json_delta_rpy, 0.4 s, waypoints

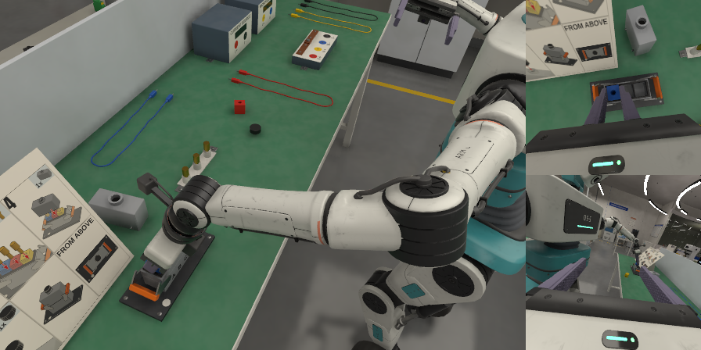R 341 -148 308, -33 94 -7, 93 33 14, 128. L 414 689 87, 42 14 -90, 32 -95 1, 28. Base. Camera 4 877 753, 45 -54 -71, -74 -67 4

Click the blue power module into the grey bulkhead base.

{"right": {"position": {"x": -0.3, "y": -0.3, "z": -0.2}}, "left": {"position": {"x": -1.0, "y": -0.2, "z": 0.0}, "grip": 0.34}}
